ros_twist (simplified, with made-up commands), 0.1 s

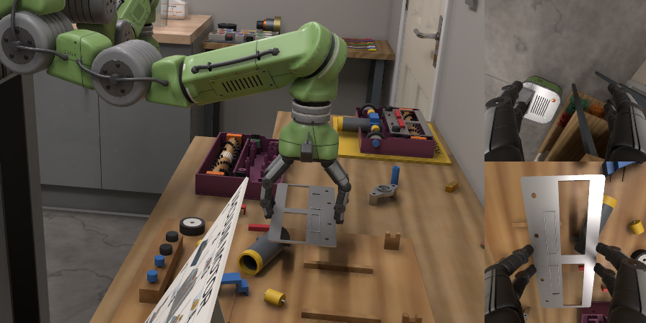R 546 -282 86, 1 -1 -100, -100 2 -1, 94, tips 18 -56 147, 18 54 147, -18 54 147, -18 -56 147. L 90 529 57, 0 0 -100, 92 39 0, 126, tips 18 74 147, 18 -74 147, -18 -74 147, -18 74 147. Base. Camera 518 -1261 524, -7 93 -35, 99 9 4

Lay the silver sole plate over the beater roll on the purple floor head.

right_twist: {linear: {x: -0.121, y: 0.259, z: 0.003}, angular: {x: 0.00, y: 0.00, z: 0.00}}
right_gripper: {position: 0.079}
right_thumb: {thumb_x: 0.000, thumb_y: 0.000, thumb_z: 0.000}
right_index: {index_x: 0.000, index_y: 0.000, index_z: 0.000}
right_middle: {middle_x: 0.000, middle_y: 0.000, middle_z: 0.000}
right_ring: {ring_x: 0.000, ring_y: 0.000, ring_z: 0.000}
left_twist: {linear: {x: 0.000, y: 0.000, z: 0.000}, angular: {x: 0.00, y: 0.00, z: 0.00}}
left_gripper: {position: 0.126}
left_thumb: {thumb_x: 0.000, thumb_y: 0.000, thumb_z: 0.000}
left_index: {index_x: 0.000, index_y: 0.000, index_z: 0.000}
left_middle: {middle_x: 0.000, middle_y: 0.000, middle_z: 0.000}
left_ring: {ring_x: 0.000, ring_y: 0.000, ring_z: 0.000}
cmd_vel: {linear: {x: 0.000, y: 0.000}, angular: {z: 0.00}}
